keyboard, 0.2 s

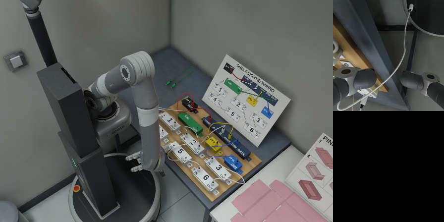R -69 1332 851, -4 78 62, -90 24 -35, 30, tips 0 -28 158, 30 125 157, 0 26 160, -30 125 157. Base. Camera 2187, 0 76 64, 100 0 0

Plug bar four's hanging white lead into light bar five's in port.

> f9 s8 i3 q2 l7
